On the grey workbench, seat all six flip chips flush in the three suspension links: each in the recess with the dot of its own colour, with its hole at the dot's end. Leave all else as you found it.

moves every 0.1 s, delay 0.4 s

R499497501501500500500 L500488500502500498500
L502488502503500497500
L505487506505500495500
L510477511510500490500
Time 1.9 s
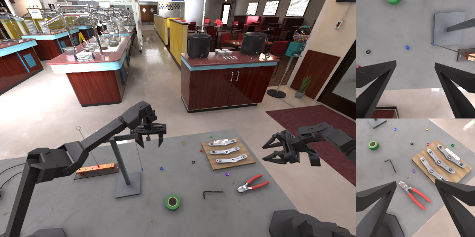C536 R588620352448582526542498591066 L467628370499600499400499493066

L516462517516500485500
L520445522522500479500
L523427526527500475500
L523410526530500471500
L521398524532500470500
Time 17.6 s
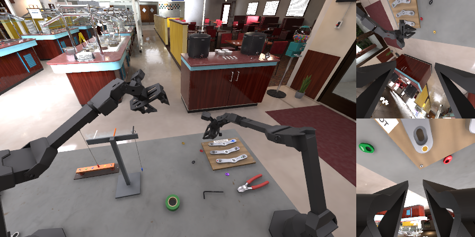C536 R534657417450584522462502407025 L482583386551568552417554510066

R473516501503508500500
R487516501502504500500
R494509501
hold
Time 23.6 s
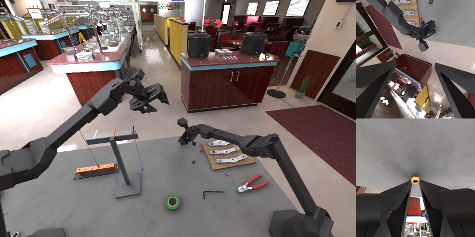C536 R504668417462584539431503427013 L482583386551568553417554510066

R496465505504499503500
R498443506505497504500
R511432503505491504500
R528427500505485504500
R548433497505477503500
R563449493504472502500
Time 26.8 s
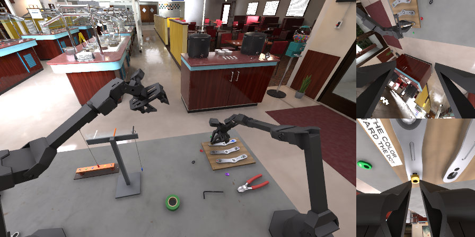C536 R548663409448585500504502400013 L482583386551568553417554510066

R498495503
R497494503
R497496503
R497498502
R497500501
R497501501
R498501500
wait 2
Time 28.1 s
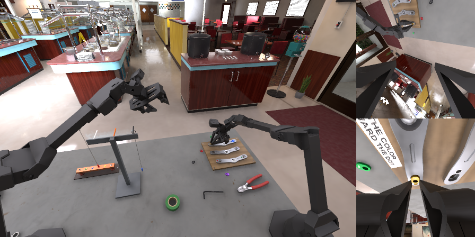C536 R548664409448585500504503400013 L482583386551568553417554510066

R497488500502499501500
R492467499504497501500
R481454490506490501500
R465447474506479501500
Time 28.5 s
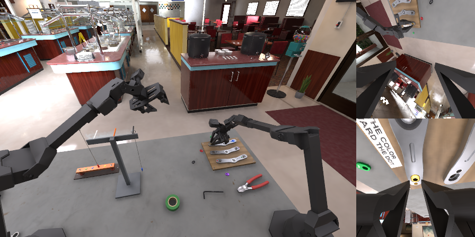C536 R548664409448585500504503400019 L482583386551568553417554510066

R451453461507469500507
R442473448504463499500
R440489444503461498500
R442497445502462499500
R450507453502467499500
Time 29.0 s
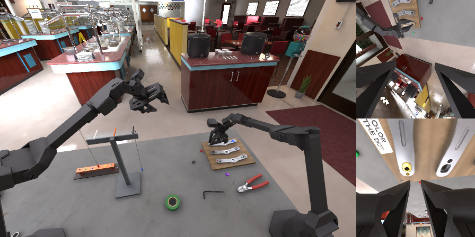C536 R543659404449586494516502401018 L482583386551568553417554510066

R460516464502474499500
R472519475502483500500
R484520484500490500500
R492516491
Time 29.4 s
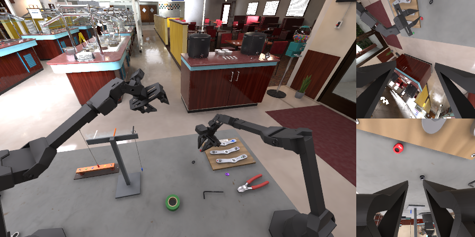C536 R526658387457587476554503416025 L482583386551568553417554510066

hold
hold
hold
hold
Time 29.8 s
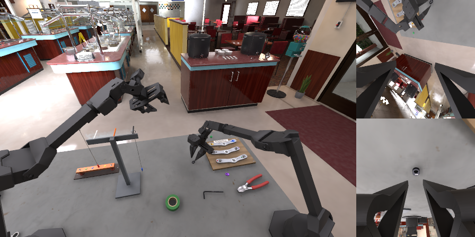C536 R518664379463588469568503427025 L482583386551568553417554510066

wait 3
R498499499500501501500
R498501499
R498503499
R498503499500501501500
R498503499
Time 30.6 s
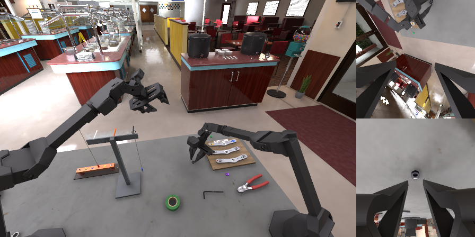C536 R518667378464588468569502428025 L482583386551568553417554510066

hold
R497500500
hold
hold
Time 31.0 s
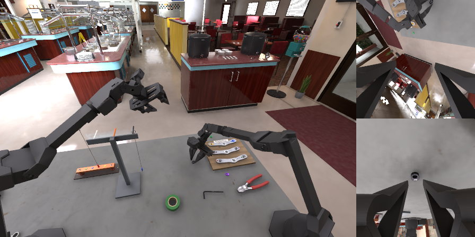C536 R518668378464588468569502427025 L482582386551568553417554510066

hold
hold
R497496500501500501484
hold
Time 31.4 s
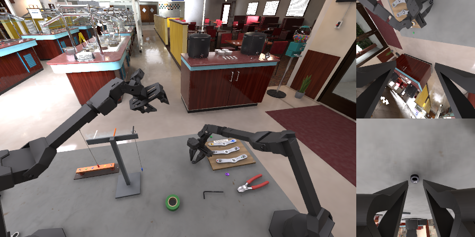C536 R518669377464588468568502427025 L482582386551568553417554510066

hold
hold
hold
hold
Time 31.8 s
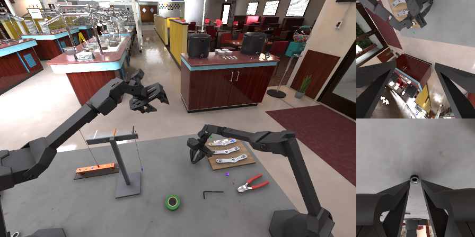C536 R518669377464588468568502427015 L482582386551568553417554510066

R498496500501500501490
hold
hold
hold
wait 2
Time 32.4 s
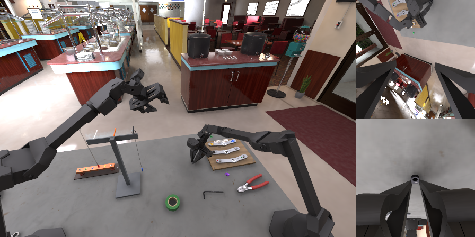C536 R518669377464588468568502427013 L482582386551568553417554510066

R498475504503501502500
R500455509505504504500
R512443513505511504500
R526436520505521505500
R543445525504530504500
R554459530504537504500
R557471532504538504500
R553478531504537503500
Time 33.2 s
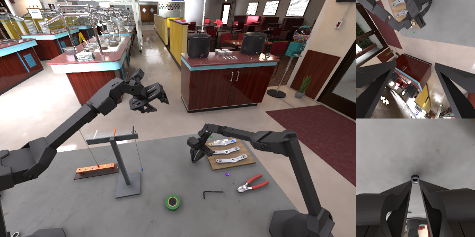C536 R519666378463588469566501425013 L482582386551568553417554510066

R545484527504531503500
R537489522504525503500
R526499515503517502500
R516507509501511501500
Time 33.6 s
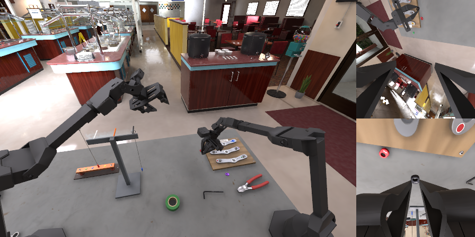C536 R533657385454587484537502407013 L482582386551568553417554510066

R507505505
hold
R501499502
hold
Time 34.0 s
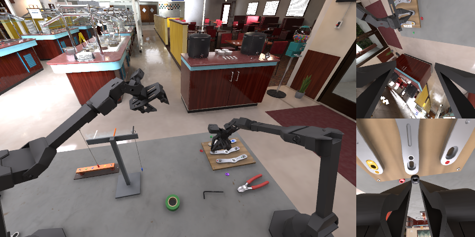C536 R545659391451587496510502401013 L482582386551568553417554510066

hold
hold
hold
R499499501501500500500
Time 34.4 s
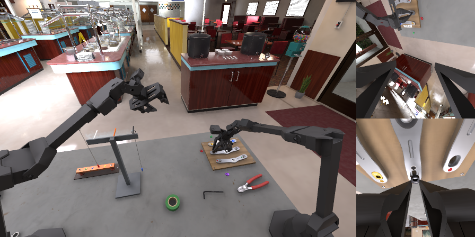C536 R548661392451587500504502400013 L482582386551568553417554510066

R498501501501499500500
R498503501
hold
R498501501
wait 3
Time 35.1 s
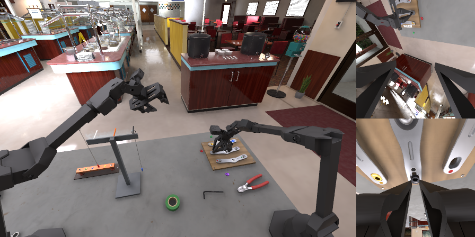C536 R548662392452587499504502400013 L482582386551568553417554510066

hold
R497497503
R497496504
R497498504
R497499503
R498500501
R498500501
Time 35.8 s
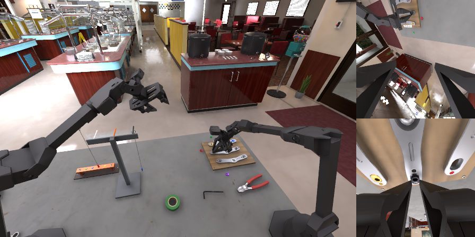C536 R548663392452588499505502400013 L482582386551568553417554510066

R498500501
hold
hold
R498500501501500501510
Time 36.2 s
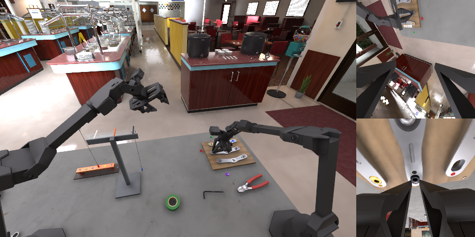C536 R548664393452588499505502400013 L482582386551568553417554510066

R498500501501500501506
hold
R499500501501500500500
R497490502502502500500
R493472506504504501500
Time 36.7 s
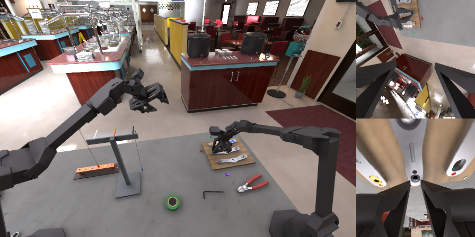C536 R548664393451587499505502400021 L482582386551568553417554510066

R484466511504511499500
R472469517503521496500
R462473522503529494503
R458479523504532493500
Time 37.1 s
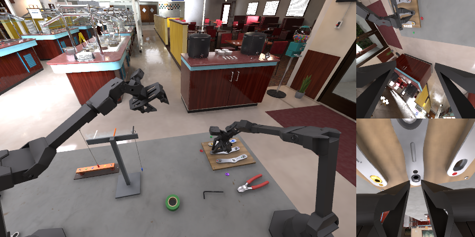C536 R548664393451587500505503400019 L482582386551568553417554510066

R460489520504529494500
R466502516503523494500
R475510511502516496500
R485514505501509497500
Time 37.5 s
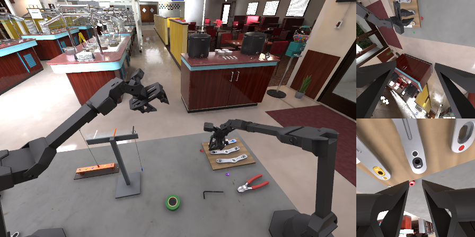C536 R543661396457590507485500401022 L482582386551568553417554510066

R493512502
R496506502501501500500
hold
hold
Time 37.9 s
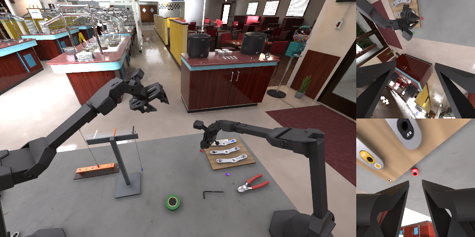C536 R533661400468593518457503410022 L482582386551568553417554510066

hold
hold
hold
hold
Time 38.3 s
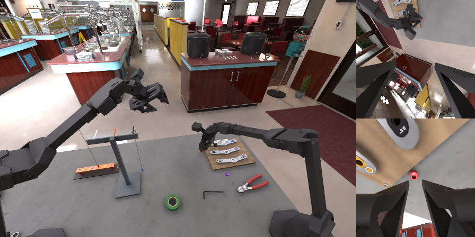C536 R531665400470594519454503411022 L482582386551568553417554510066

R499499502
R500502502501499501500
R500504503
R500505503501499501500
R500504503
R500503502
hold
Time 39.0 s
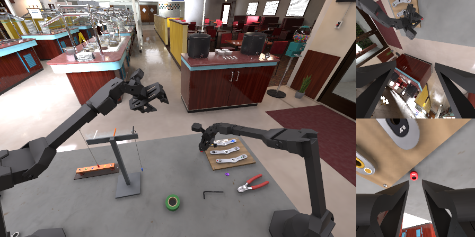C536 R531666400470593519454503411022 L482582386551568553417554511066

hold
hold
hold
hold
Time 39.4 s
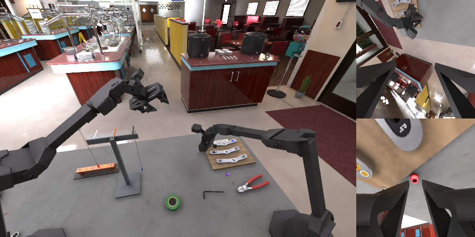C536 R531668401470593519455503411022 L482582386551568553417554511066

R500497502
R500496502
R500497502
hold
R499498502
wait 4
R499496502501500501487
hold
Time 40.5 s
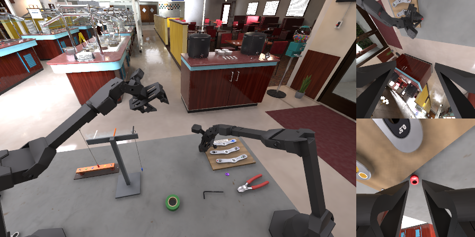C536 R531669400470593519455503411022 L482582386551568553417554511066

hold
hold
hold
hold
R498474505503500502490
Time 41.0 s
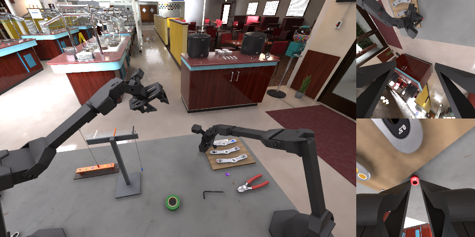C536 R531669400470594519455503411016 L482582386551568553417554511066

R499454505505499503500
R508442495505494503500
R518434485505487503500
R532443471504479502500
R542460461503474501500
R545475458502473501500
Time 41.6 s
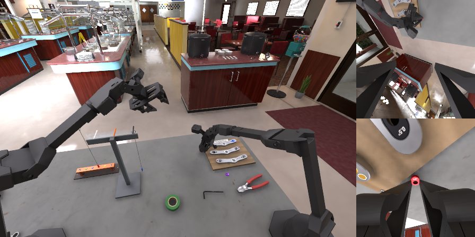C536 R532669400470594517456503410013 L482582386551568553417554511066

R542484460502475501500
R535490467502480501500
R528495475503484501500
R519503483501490501500
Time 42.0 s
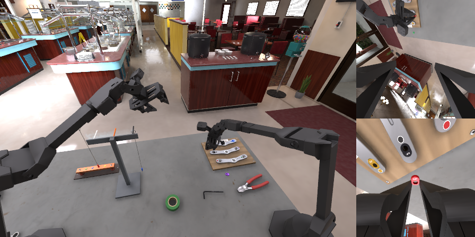C536 R539657392468594512474504403013 L482582386551568553417554511066

R512509489500495501500
R505506496500498501500
hold
hold
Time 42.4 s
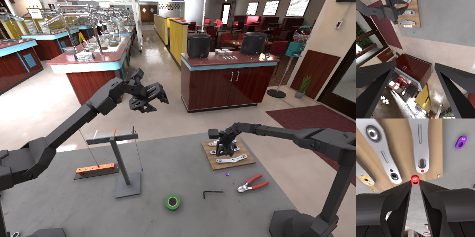C536 R551658381467594503500503400013 L482582386551568553417554511066

hold
hold
hold
hold
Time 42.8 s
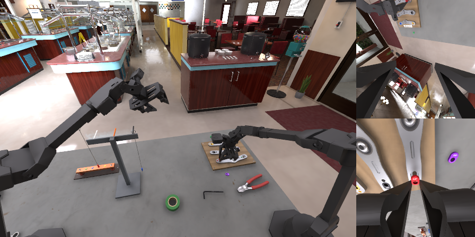C536 R554661378467594500505502400013 L482582386551568553417554511066

R500502501
R500504500501500500500
R500505500
R499504500
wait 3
R499500500
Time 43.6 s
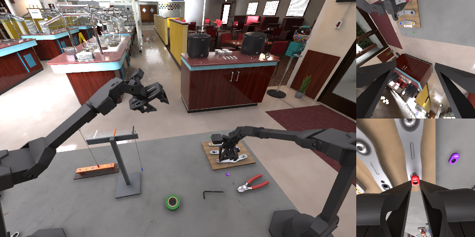C536 R554662378467594500505502400013 L482582386551568553417554511066

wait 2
R499501500
R498502500
R498503500
R498503500
R499503500
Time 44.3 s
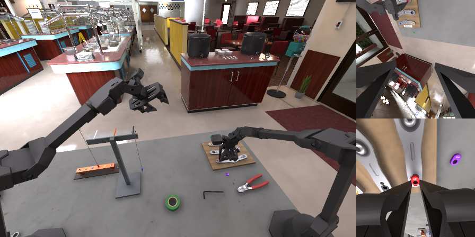C536 R554663378467594500505502400013 L482582386551568553417555511066

hold
hold
hold
hold
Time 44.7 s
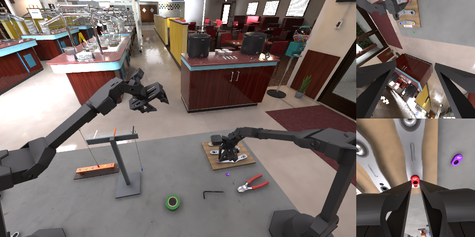C536 R554664378467594500505502400013 L482582386551568553417555511066

R499502500500500500510
R499502500500500500505
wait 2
R500494499501501501500
R502479495503503503500
R506472483504508506500
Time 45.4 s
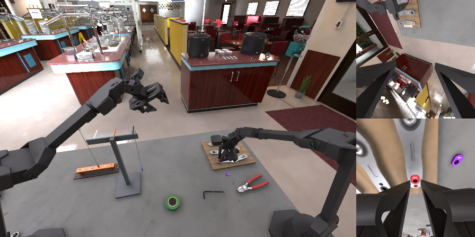C536 R554664378467594500505502400017 L482582386551568553417555511066

R512471466505513510500
R514478460506516512507
R515494461506515511500
R512508470504512508500
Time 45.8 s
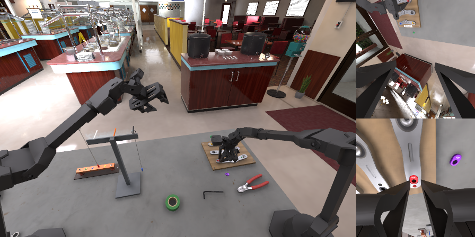C536 R554664377467594500505502400018 L482582386551568553417555511066

R509517481502507504500
R505516491500504502500
R502509497
hold
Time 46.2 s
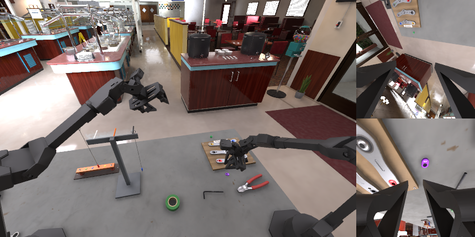C536 R559661364458591508490504401025 L482582386551568553417555511066

hold
hold
hold
hold
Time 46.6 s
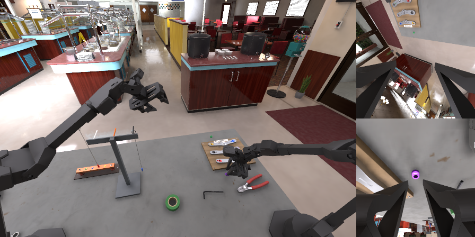C536 R560666361457590510486504401025 L482582385551568553417555511066

hold
R501503500
R501506500
R501507500
R501507500
R500505500
R500504500
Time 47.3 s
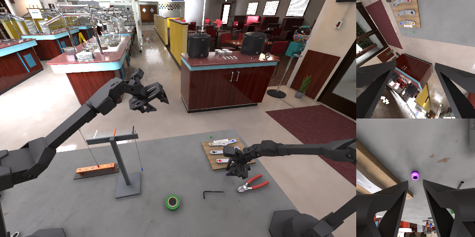C536 R560666360457590510485503401025 L482582385551568553417555511066

hold
hold
hold
hold
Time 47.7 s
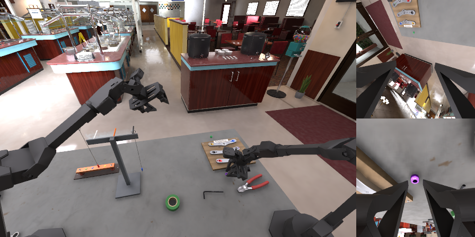C536 R560668360457590510485503401025 L482582385551568553417555511066

hold
R498499502
R496497504
hold
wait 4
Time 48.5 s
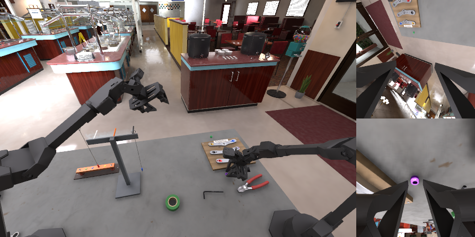C536 R560669360457590509485503401025 L482582385551568553417555511066

R497497503500500501484
hold
hold
hold
hold
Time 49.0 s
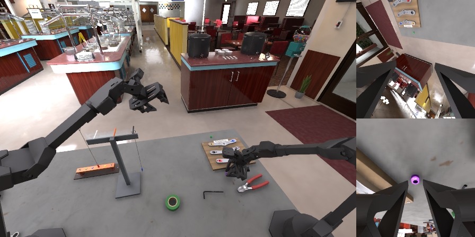C536 R560669360457590509485503401025 L482582385551568553417555511066

hold
R497484505502501501490
R497470507504503502500
R500456514505513502500
R504446522507524503500
R510454527506536503500
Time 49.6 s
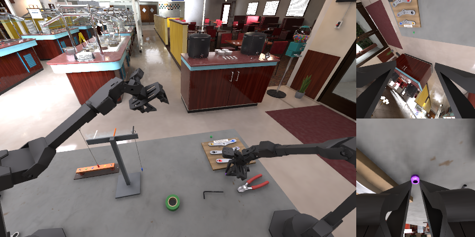C536 R560669360457590509485503401013 L482582385551568553417555511066

R514467529505544503500
R515479534504548503500
R514487537504549503500
R514490537504549502500
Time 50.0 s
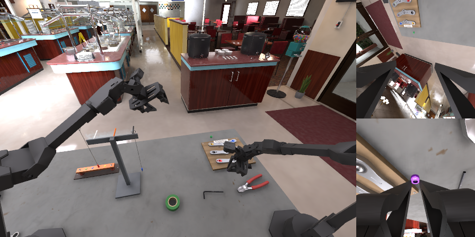C536 R561662362459590514473502404013 L482582385551568553417555511066

R514491536504548501500
R514494534503548501500
R515495534503547500500
R516495533502548499500
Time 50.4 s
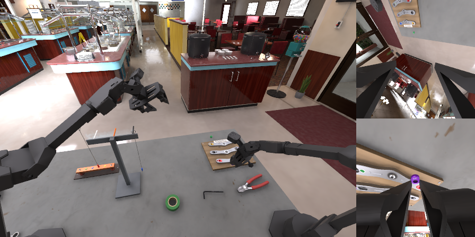C536 R567657372472590534423501436013 L482582385551568553417555511066

R517495533502549499500
R519495533502550499500
R520495533502550499500
R520496532501550499500
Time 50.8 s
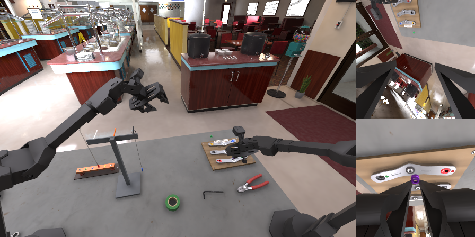C536 R572656381494589545401499487013 L482582385551568553417555511066

R520497530501550500500
R519498528501547500500
R517499525501543500500
R514502521501536500500
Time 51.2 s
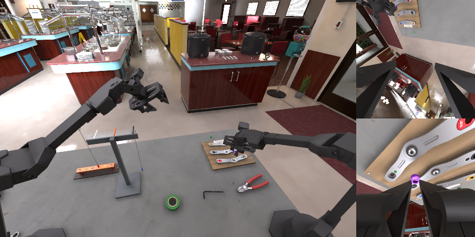C536 R578656390519589542409499542013 L482582385551568553417555511066

R511504518501530500500
R507506514501520500500
R504507512502512500500
hold
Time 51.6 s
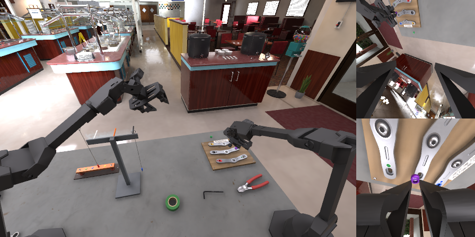C536 R584657397536589527441499581013 L482582385551568553417555511066

hold
R500497505
R500496505
hold
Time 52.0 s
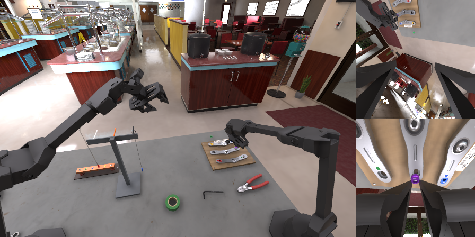C536 R586660401542589519460499592013 L482582385551568553417555511066

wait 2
R501499503501501501500
R502502501
R502503501501501500500
R502503500
hold
